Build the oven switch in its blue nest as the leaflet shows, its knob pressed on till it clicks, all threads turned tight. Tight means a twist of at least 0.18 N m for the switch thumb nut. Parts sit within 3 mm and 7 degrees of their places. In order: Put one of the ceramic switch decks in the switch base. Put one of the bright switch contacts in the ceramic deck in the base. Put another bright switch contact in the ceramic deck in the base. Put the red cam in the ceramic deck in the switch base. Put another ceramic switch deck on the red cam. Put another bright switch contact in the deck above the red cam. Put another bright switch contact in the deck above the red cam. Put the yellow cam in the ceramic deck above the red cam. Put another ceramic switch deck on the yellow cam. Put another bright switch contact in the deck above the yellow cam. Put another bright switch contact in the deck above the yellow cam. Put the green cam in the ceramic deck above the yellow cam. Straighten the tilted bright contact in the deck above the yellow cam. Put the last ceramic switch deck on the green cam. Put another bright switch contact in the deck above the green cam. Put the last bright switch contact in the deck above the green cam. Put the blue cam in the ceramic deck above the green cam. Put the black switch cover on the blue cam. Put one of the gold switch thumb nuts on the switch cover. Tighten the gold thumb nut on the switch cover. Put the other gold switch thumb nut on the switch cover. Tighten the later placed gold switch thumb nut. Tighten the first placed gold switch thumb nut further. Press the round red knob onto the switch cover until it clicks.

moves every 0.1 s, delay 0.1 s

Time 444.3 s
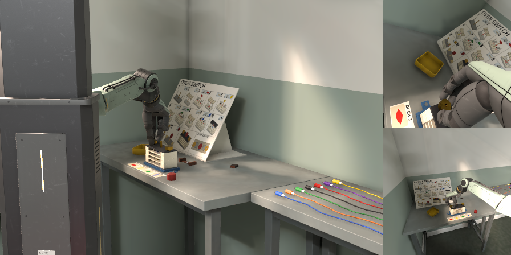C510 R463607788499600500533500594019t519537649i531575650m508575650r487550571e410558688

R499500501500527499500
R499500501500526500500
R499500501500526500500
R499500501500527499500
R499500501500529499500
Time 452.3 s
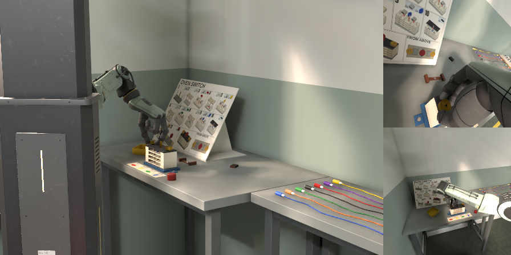C510 R463608788500600501595500470019t519537648i531575650m508574650r487550571e414556706

R500500501499518500500t501500500i500501500m500499500
Rt500499500m500501500
Ri500501500
Rt500499500i500501500m500501500
Rt500499500i500502500m500502500
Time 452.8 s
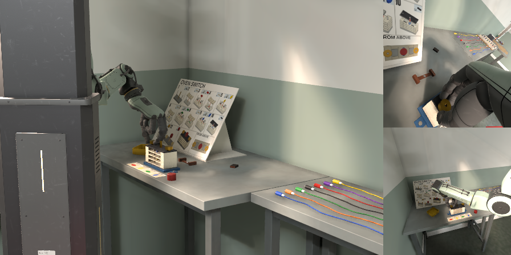C510 R463607788500600500585500448022t519535649i531576650m508576650r487550571e416553716

Rt500498500i500503500m500503500
Ri500503500
Ri500503500
Ri500501500
Rr500499502
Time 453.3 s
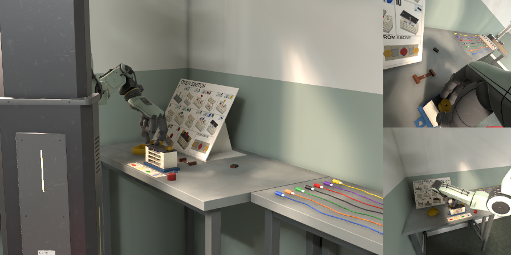C510 R463607788500600500585500448027t519533649i531580650m508579650r487550571e416553717

Rm500501500r500499504
Rr500499505
hold
Rr500500502
R500500500500497500500t500498500i500501500m500502500r500500502
R500500500500481500500
